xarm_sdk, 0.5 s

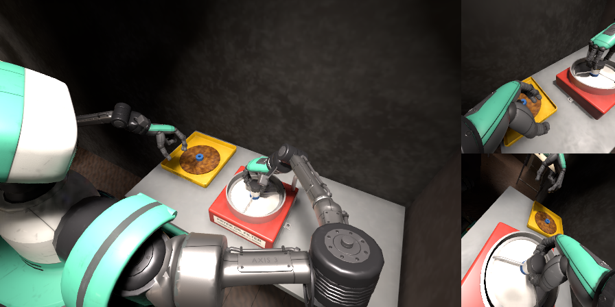R 450 -225 155, -1 -1 -100, 25 97 -1, 38, tips 14 20 124, 24 72 125, 6 74 125, -10 41 57, -22 41 52. L 417 81 206, -11 -40 -91, -97 25 0, 51, tips 15 -14 125, 23 -80 126, 7 -80 125, -10 -40 66, -21 -39 60. Base. Camera -40 -416 804, 63 37 -69, 48 -87 -2
right.set_servo_cartesian([450.1, -224.6, 154.6, -179.4, -0.2, 165.3])
right.set_gripper_position(337)
right.move_thumb(13.5, 20.1, 124.3)
right.move_index(24.1, 72.3, 125.5)
right.move_middle(6.5, 73.9, 125.4)
right.move_ring(-9.9, 41.2, 56.6)
right.move_little(-21.5, 41.5, 51.6)
left.set_servo_cartesian([417.4, 81.3, 205.8, 179.9, -24.5, -104.5])
left.set_gripper_position(453)
left.move_thumb(15.2, -13.8, 124.7)
left.move_index(23.5, -79.7, 125.7)
left.move_middle(6.7, -80.2, 125.4)
left.move_ring(-9.7, -40.0, 66.0)
left.move_little(-21.1, -38.8, 59.9)
base.move(0.0, 0.0, 0.0)

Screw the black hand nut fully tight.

right.set_servo_cartesian([449.9, -222.6, 153.7, -179.9, 0.3, 121.4])
right.set_gripper_position(204)
right.move_thumb(19.6, 53.1, 113.8)
right.move_index(21.9, 55.5, 120.5)
right.move_middle(5.6, 56.3, 119.4)
right.move_ring(-10.5, 42.4, 55.8)
right.move_little(-21.1, 41.3, 51.6)
left.set_servo_cartesian([418.1, 81.5, 205.7, 179.8, -24.5, -104.5])
left.set_gripper_position(456)
left.move_thumb(15.2, -13.6, 124.7)
left.move_index(23.5, -79.9, 125.7)
left.move_middle(6.6, -80.3, 125.4)
left.move_ring(-9.7, -39.9, 65.9)
left.move_little(-20.9, -38.8, 59.8)
base.move(-0.1, 0.0, 0.0)
